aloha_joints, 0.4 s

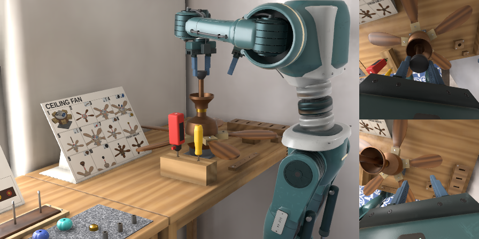R joints 71 73 -65 119 81 -79 20, 445 -298 1101, 32 14 -94, 42 -91 0, 56. L joints 95 -7 -89 62 94 -93 43, 474 -106 1114, 0 0 -100, -45 -89 0, 44. Torso joints 505. Base. Camera -469 1431 1358, 55 -80 -23, -83 -56 -1
[1.656, -0.130, -1.550, 1.091, 1.643, -1.621, 0.754, 0.40, 1.243, 1.280, -1.142, 2.077, 1.422, -1.383, 0.346, 0.51, 0.505, 0.000, 0.000, 0.000]

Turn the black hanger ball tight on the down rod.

[1.649, -0.131, -1.537, 1.092, 1.628, -1.630, -0.101, 0.31, 1.244, 1.280, -1.141, 2.077, 1.424, -1.385, 0.346, 0.51, 0.504, 0.000, 0.000, 0.000]
